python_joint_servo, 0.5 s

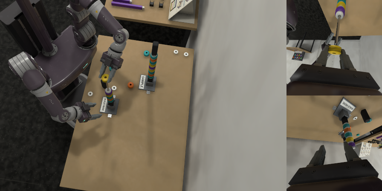R joints 13 11 10 124 -114 -49 46, 415 -109 273, 26 65 -71, -93 37 -1, 60. L joints -2 -2 5 113 -130 -65 78, 382 22 417, 11 -70 -71, 99 15 0, 39. Torso joints 624. Base. Camera 845 -329 1568, -21 32 -93, 78 63 4
right.servo_j([0.220, 0.199, 0.181, 2.167, -1.982, -0.861, 0.809])
right.gripper.move(0.060)
left.servo_j([-0.038, -0.030, 0.085, 1.966, -2.267, -1.129, 1.368])
left.gripper.move(0.039)
torso.move(0.624)
base.move(0.000, 0.000, 0.000)

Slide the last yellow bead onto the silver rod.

left.servo_j([-0.038, -0.029, 0.101, 1.984, -2.254, -1.105, 1.338])
left.gripper.move(0.028)
